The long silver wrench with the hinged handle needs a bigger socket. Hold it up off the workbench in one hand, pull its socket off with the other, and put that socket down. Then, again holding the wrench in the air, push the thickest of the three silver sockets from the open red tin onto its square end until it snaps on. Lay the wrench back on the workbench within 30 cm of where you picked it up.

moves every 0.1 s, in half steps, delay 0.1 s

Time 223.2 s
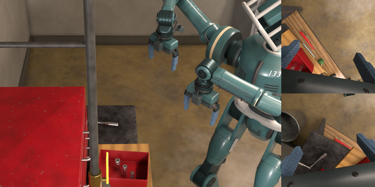C541 R531797637500600501575501433110e546753710 L563800563499600500574501433110e629760527

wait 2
R500502496498504498500
R499506492494512497500
R499510486489518495500e502504504
R498512480487526493500e505502506
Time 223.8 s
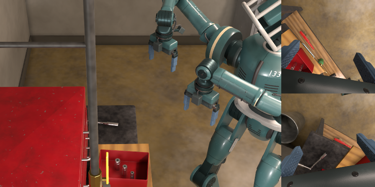C541 R531798636502600497569496428110e546754710 L563800563499600500574501433110e629760527

R498512474483534490500e505504506
R497514468479540488500e503510508
R494516462476548484500e503510510
R492518459474554478500e503512510
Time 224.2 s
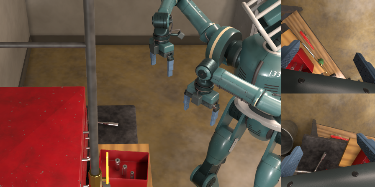C541 R530801629507598481544480413110e547755712 L563800563499600500574501433110e629760528

R486516455471560475500e505512510
R481512454469568471500e507514513
R477510452468574465500e505516512
R471508451468576459500e503518512
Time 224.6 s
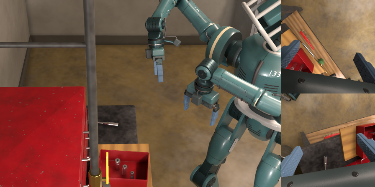C541 R526804620511589455492456411110e548758714 L563800563499600500574501433110e629760527

R463508453467582453500e503520512
R454504458465584449500e505520514
R446502463462586443500e508520515
R437504472462588437500e505522512
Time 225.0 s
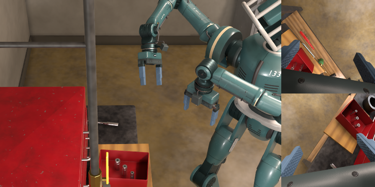C541 R517806611504570428428452449110e548763716 L563800563499600500574501433110e629759527

R430506481460586436500e505522512
R423508491457586432500e505522512
R420512504455584430500e505522510
R417516516453582430500e505522510
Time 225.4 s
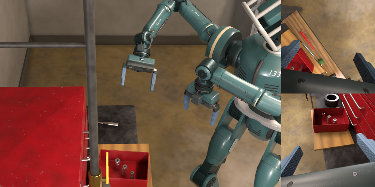C541 R501808609482547414402492516110e549768718 L563800563499600500575501433110e629760527

R416522528451580430500e503522508
R417528540449578433500e503522508
R422534550450574439500e503520506
R429538557448570441500e503520506
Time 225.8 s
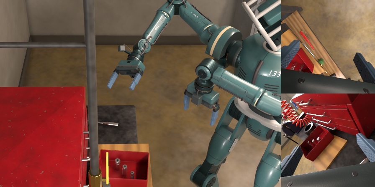C541 R484814616452532418435549558110e550772720 L563801563499600500574501433110e629760527

R436542564447566447500e503520506
R444544568449564453500
R455546571452560458500
R465546570454554464500
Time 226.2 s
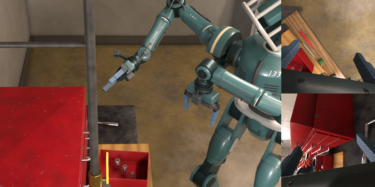C541 R472823631427525437487585550110e550776721 L563800563499600500574501433110e629760528

R470544569457550472500
R478540564461546476500
R486538560466542481500
R491532553470536485500
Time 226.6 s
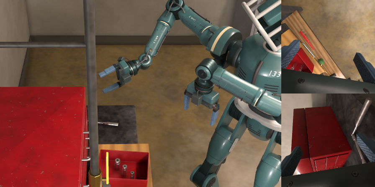C541 R467832644413524458516596522110e550779721 L563800563499600500575501433110e629760528

R492528545475530488500
R495522537481522492500
R499516526487516495500e500510500
R500510518492512497500e500508500
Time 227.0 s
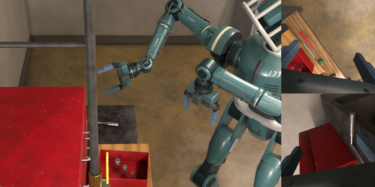C541 R466837653408524470524597504110e550781721 L563800563499600500575501433110e629760528

Re500506500
R500502502
R500500500500500500500
hold
hold
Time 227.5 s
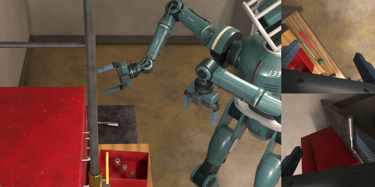C541 R466837654407524472525597501110e550781721 L563800563499600500574501433110e629760527

R494514497500500500460
R483532494500500500460
R473552493500500500460
R469564491500500500460
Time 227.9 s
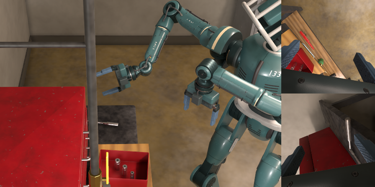C541 R463843653407524472525597501092e545783718 L563800563499600500574501433110e629760527

R469568491500500498460
R469566491500500498460
R475552492500500500464
R483536494
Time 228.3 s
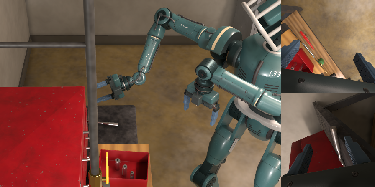C541 R457857651407524471525597501056e535788709 L563800563499600500574501433110e629760527

R494518499
hold
hold
hold
R480504496502502500500
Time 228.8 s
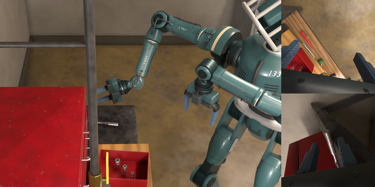C541 R456859651407524472525597501038e534789707 L563800563499600500575501433110e629760527

R461508490504502500500
R450512485504500500500
R450514487
R461512490
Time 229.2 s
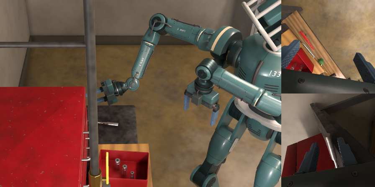C541 R448861649407525473525597503038e530791701 L563800563499600500574501433110e629760527

R473508493
hold
R496500498
hold
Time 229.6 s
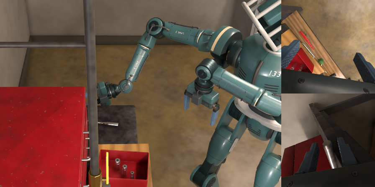C541 R443862647407525473525597503038e528792699 L563800563499600500574501433110e629760527

R500500500
R500500500500500500462
hold
hold
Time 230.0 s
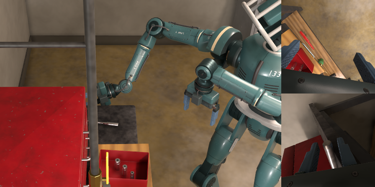C541 R443862647407525473525597503028e528793698 L563800563499600500574501433110e629760527

hold
hold
R500500500
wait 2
R502480502 L500500500500500500460
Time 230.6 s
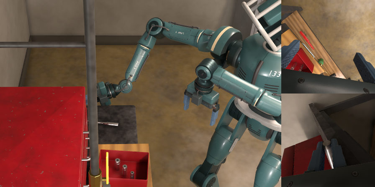C541 R443862647407525473525597503015e528793698 L563800563499600500574501433110e629760527

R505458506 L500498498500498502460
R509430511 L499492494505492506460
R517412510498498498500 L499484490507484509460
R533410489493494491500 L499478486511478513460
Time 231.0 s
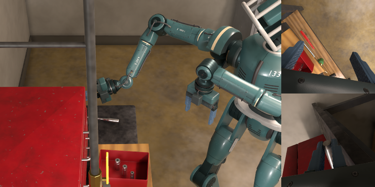C541 R444852649407526473525597504015e534788707 L563799562497600502577504436085e631759526

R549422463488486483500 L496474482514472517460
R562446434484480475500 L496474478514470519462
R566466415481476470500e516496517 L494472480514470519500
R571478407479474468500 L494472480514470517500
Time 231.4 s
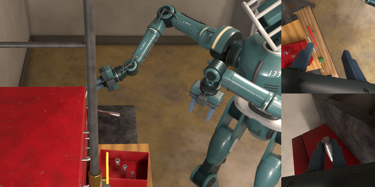C541 R455838639415536461539592500015e541784715 L562794558483598509587519454049e638760520

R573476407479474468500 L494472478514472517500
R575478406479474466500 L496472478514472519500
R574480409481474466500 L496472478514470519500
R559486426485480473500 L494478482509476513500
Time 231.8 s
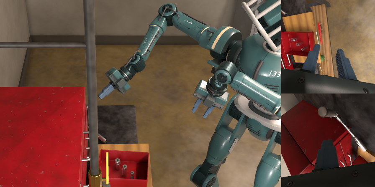C541 R470833619434547441560580496000e540783714 L561788554468594514591535476033e645760516

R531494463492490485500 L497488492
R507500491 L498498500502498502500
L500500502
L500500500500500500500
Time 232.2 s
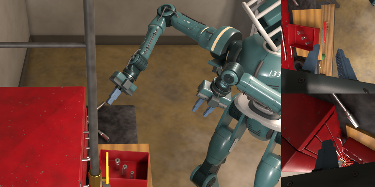C541 R476832612443549434568573496000e539783712 L560786552463592515591540485033e646760515

hold
R500500500500500500538
R499504494508498497500
R499510486518496494500
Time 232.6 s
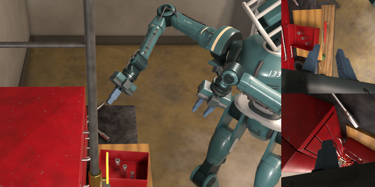C541 R476832612443550435568573496007e538783712 L560785552463592515591539485033e646760515

R500518478531494493500
R500524474541494490500
R501526470545492488500
R501526470547490485500
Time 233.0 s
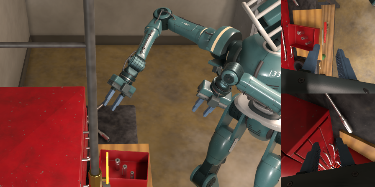C541 R476836607450568447573567516038e531787703 L560785552463592515591539485033e646760515

R501526470549490485500
R501524470549492487500
R501524472547492487500
R499522472547490487500
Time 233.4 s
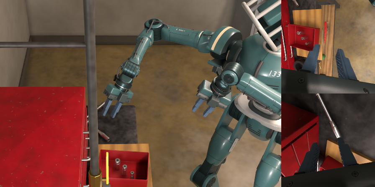C541 R476841601461587471577548542038e521792685 L560785552463592515591539485033e646760515

R499522472549490487500
R501522472549492487500
R501520474547492487500
R500518476545492488500e493492388
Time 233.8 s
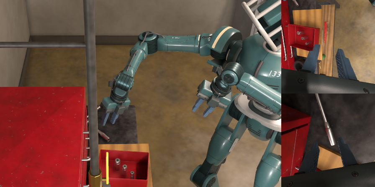C541 R476846595471596501577522560038e516794662 L560785552463592515591539485033e646760515

R500514478539492490500e501490401
R500508484527494493500e505498431
R501504492516498496500
R500502498
